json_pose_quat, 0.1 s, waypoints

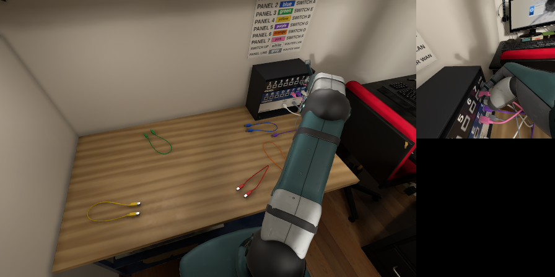R 707 -520 1025, 80 5 -60, 1 -100 -7, 0, tips 9 37 122, 16 58 126, 7 45 63. Base. Head -15 49. Camera 12 152 1562, 64 -17 -75, -26 -97 0
{"arm": {"position": [0.707, -0.520, 1.025], "rotation": [0.034, -0.894, 0.013, -0.447], "gripper": 0.000, "thumb": [0.009, 0.037, 0.122], "index": [0.016, 0.058, 0.126], "middle": [0.007, 0.045, 0.063]}, "base": [0.000, 0.000, 0.000], "head": [-0.259, 0.850]}

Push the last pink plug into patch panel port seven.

{"arm": {"position": [0.721, -0.514, 1.025], "rotation": [0.034, -0.893, 0.007, -0.448], "thumb": [0.018, 0.066, 0.109], "index": [0.023, 0.024, 0.107], "middle": [0.006, 0.045, 0.063]}, "base": [0.000, 0.000, 0.001]}
